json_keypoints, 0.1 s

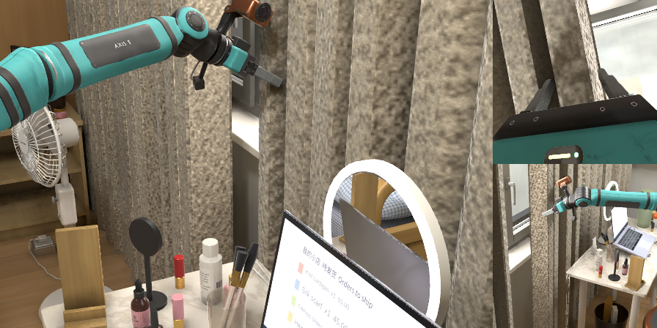R 834 -334 1180, 60 -61 -51, 71 70 0, 84. Camera -534 -775 1545, 87 31 -37, 34 -94 0
{"arm": {"points": [762.2, -260.2, 1241.5, 796.9, -370.4, 1179.9, 871.5, -297.2, 1179.7]}}

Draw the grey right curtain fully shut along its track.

{"arm": {"points": [807.9, -216.6, 1240.8, 845.1, -324.5, 1179.1, 915.2, -255.3, 1178.9]}}
